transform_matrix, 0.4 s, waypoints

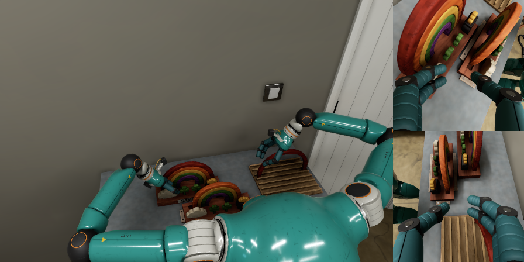R 395 -103 193, 2 59 -81, 100 -1 2, 29, tips 0 -24 146, 12 23 147, -12 22 147. L 388 277 114, 10 -58 -81, -86 -46 23, 40, tips 0 29 146, 12 -28 147, -12 -28 147. Base. Camera -372 332 1016, 76 -16 -63, -21 -98 -1
right matrix: -0.007 1.000 0.019 0.395 0.811 -0.005 0.585 -0.103 0.585 0.020 -0.811 0.193; gripper: 0.029; thumb: 0.000 -0.024 0.146; index: 0.012 0.023 0.147; middle: -0.012 0.022 0.147
left matrix: 0.504 -0.858 0.096 0.388 -0.672 -0.459 -0.581 0.277 0.542 0.228 -0.808 0.114; gripper: 0.040; thumb: 0.000 0.029 0.146; index: 0.012 -0.028 0.147; middle: -0.012 -0.028 0.147
base: 0.000 0.000 0.000

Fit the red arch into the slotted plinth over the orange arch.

right matrix: 0.004 1.000 0.006 0.437 0.814 -0.007 0.580 -0.250 0.581 0.002 -0.814 0.193; middle: -0.012 0.023 0.147
left matrix: 0.504 -0.858 0.095 0.388 -0.673 -0.459 -0.580 0.277 0.541 0.229 -0.809 0.114
